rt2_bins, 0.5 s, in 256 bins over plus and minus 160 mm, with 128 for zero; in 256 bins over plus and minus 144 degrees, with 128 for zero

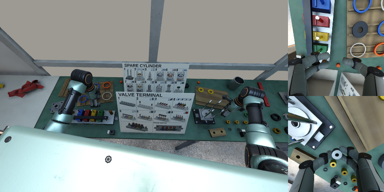R 501 -466 62, 0 0 -100, 81 -58 0, 15, tips 0 -16 144, 12 16 146, -12 15 147. L 417 360 122, -2 0 -100, 98 21 -2, 28, tips 0 23 130, 12 -22 131, -12 -22 131. Base. Camera 119 11 788, 50 8 -86, 17 -99 0

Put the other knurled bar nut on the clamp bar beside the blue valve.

0 128 128 128 128 128 128 254 128 128 128 128 128 128 128 128 128 212 76 90 128 128 134 198 128 128 128 128 128 128 128 128 128 128 128 128
